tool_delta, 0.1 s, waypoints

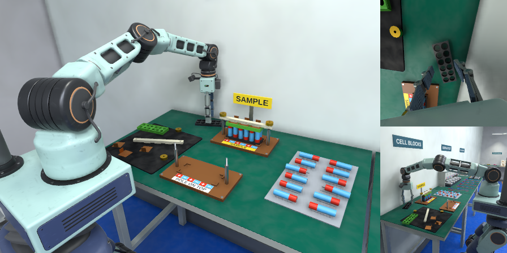R 60 474 1084, 0 100 -1, 23 1 97, 63. Base. Camera 1300, -3 44 90, 100 6 0

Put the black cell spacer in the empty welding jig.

R499506503498500501500 B500500500
